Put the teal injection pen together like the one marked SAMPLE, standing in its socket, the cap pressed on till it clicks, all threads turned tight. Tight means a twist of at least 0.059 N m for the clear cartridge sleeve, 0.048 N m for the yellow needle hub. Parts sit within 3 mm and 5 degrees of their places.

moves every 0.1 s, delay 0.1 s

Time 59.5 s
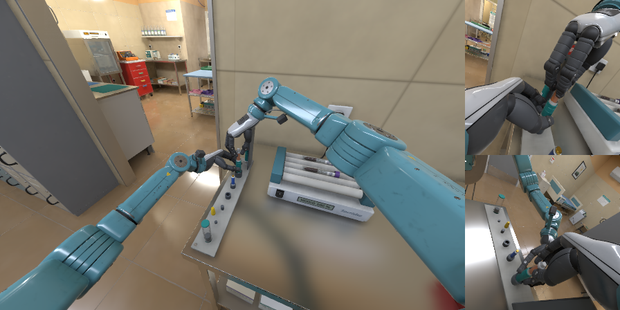C536 R504580364500600500402500481009t515535624i524559626m506558625e562542312 L504597364589543486484500401014t516469624i521440625m504439625e428582281 E490536

R500500501500532500500
R501500500500544500500
R501500499501548500500t501506498i499497499m500497499
R500500499501548501500t501507498e528486492
R499500499500548501500
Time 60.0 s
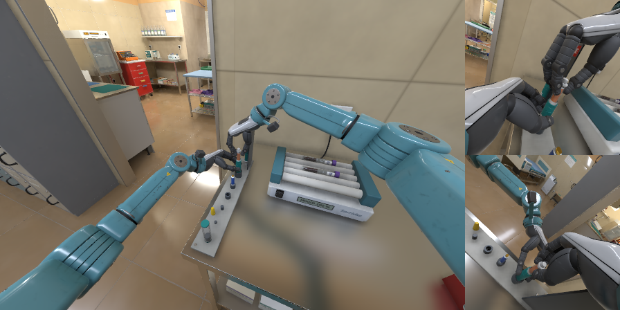C536 R505581364501600500411501545009t515535624i524559625m507559625e580540308 L504597365589543486484500401014t516469624i521440625m504439625e428582281 E490536

R499500500500548501500e502493499
R499500500500549501500m499496499
R500500501500553501500
R500500501500556500500
R500500500500558499500
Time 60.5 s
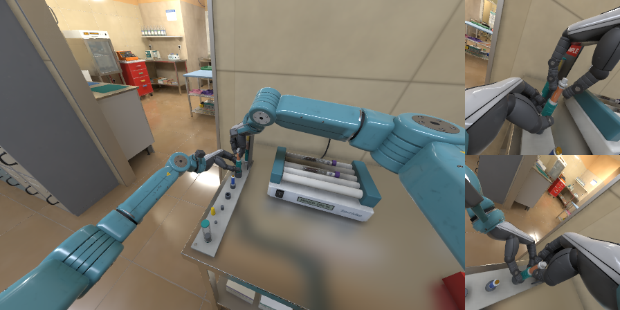C536 R504581364499600499481501598008t515535624i524559625m506558625e574537309 L504597365589543486484500401014t516469624i521440626m504439625e428582281 E490536

R500500500501548499500t501504499i500498499m500498499e460488505
R500499500501523499500t500501500i500499500m500499500
R501499500500494500500t500499500i500501500m500501500
R501500500499467500500t500499500i500502500m500502500
R500501500499450500500t500498500i500503500m500503500
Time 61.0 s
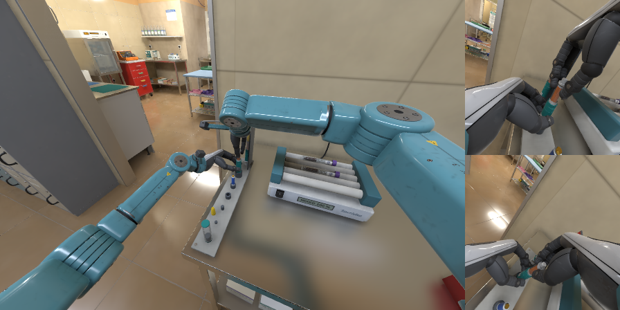C536 R504581364500600500520500598011t514533625i524559625m506558626e569534310 L504597365589543486484500401014t516469624i521440626m504439625e428582281 E490536

R500501500500444500500t500498500i500503500m500504500e538508492
R500500500500444501500t500496499i500504500m500505500
R500499500500447501500
R500499501500450501500t501498500
R500499501500452501500i500501500
